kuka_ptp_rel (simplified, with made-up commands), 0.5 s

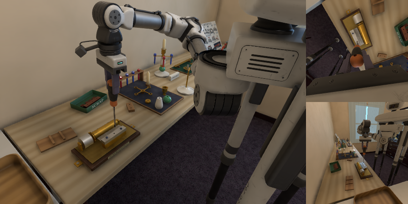R joints 72 103 -66 130 115 -99 5, 569 -16 1053, 1 1 -100, 85 -52 1, 31. Torso joints 627. Base. Camera 277 458 1348, 25 -81 -54, -95 -32 5

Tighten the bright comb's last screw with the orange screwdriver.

PTP_REL {A1 -3.70, A2 -0.01, A3 -0.31, A4 -1.60, A5 -0.57, A6 -0.79, A7 -55.32}
GRIP(0.2)
